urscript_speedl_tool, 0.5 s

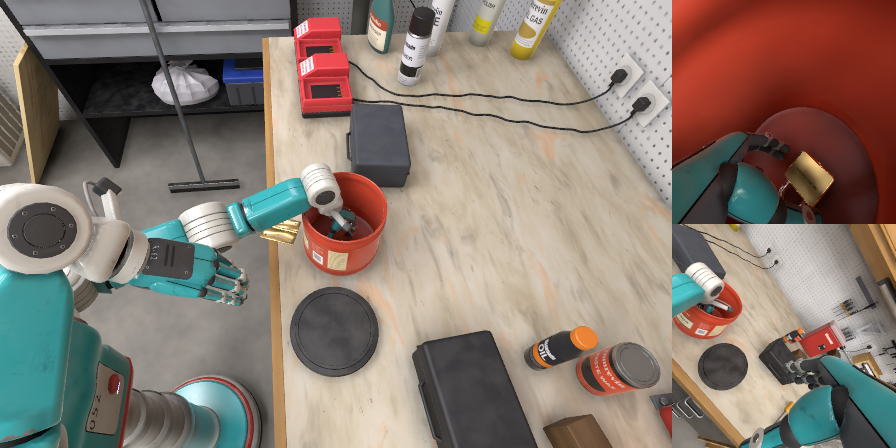R -122 369 151, 0 100 0, 99 0 12, 63, tips 10 -8 81, 14 69 82, 3 70 83, -8 70 80, -19 69 68. L 38 674 381, -14 91 -40, -71 -37 -59, 51, tips 8 2 82, 15 -59 83, 4 -60 83, -6 -27 38, -14 -26 35. Camera 714, 4 85 52, 100 -4 0

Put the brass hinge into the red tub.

speedl(in_tool([0.000, 0.000, 0.000, 0.00, 0.00, 0.00]), a=5) # right
rq_move(0) # right
set_thumb([0.000, 0.000, 0.000]) # right
set_index([0.000, 0.000, 0.000]) # right
set_middle([0.000, 0.000, 0.000]) # right
set_ring([0.000, 0.000, 0.000]) # right
set_little([0.000, 0.000, 0.000]) # right
speedl(in_tool([0.013, 0.039, -0.055, 0.00, 0.00, 0.00]), a=5) # left
rq_move(43) # left
set_thumb([0.001, -0.006, 0.001]) # left
set_index([0.000, 0.000, 0.000]) # left
set_middle([0.000, 0.005, 0.001]) # left
set_ring([0.000, 0.001, 0.005]) # left
set_little([0.000, -0.001, 0.004]) # left
